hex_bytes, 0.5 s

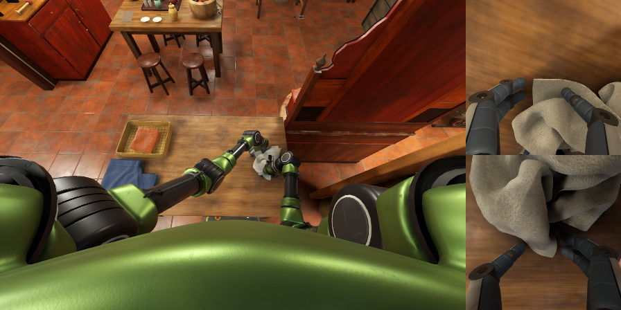R 212 921 274, 2 100 0, 100 -2 10, 55, tips 0 -37 146, 12 36 147, -12 35 146. L 161 920 426, -2 100 -1, 97 2 24, 56, tips 0 37 146, 12 -35 147, -12 -35 146. Base. Head 0 66. Camera 1740, 0 91 41, 100 0 0

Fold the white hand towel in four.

7FF80283C8008008008F68008008008008008008008008008017FE81A8008008008CF800800800800800800800800800800800800800800
